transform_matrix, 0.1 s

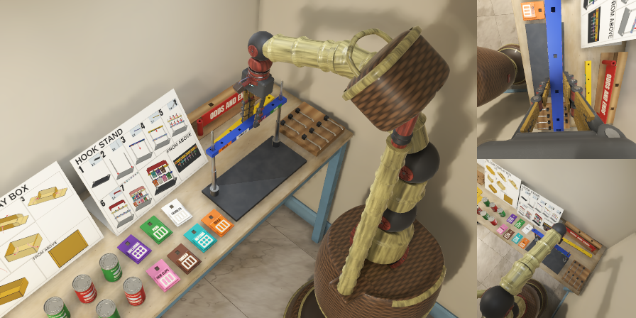R 526 156 253, -2 10 -100, 98 21 0, 27. Base. Camera -422 840 1481, 52 -35 -78, -54 -84 1
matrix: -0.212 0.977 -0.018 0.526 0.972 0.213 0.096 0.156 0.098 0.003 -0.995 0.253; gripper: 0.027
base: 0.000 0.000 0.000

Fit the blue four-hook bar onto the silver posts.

matrix: -0.212 0.977 -0.016 0.526 0.972 0.212 0.098 0.157 0.099 0.005 -0.995 0.224; gripper: 0.000
